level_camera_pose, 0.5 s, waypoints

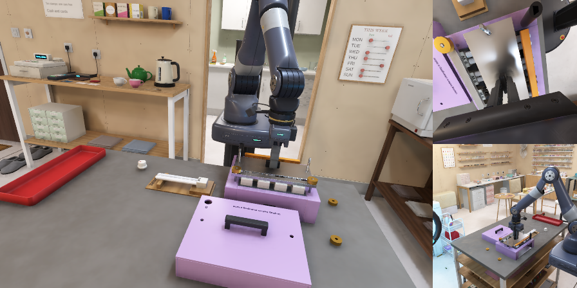R 183 312 622, 0 100 0, 18 0 98, 12. Base. Camera 1290, 2 39 92, 100 -6 0
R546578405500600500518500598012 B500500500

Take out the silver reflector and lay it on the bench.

R546571405500600500518500598001
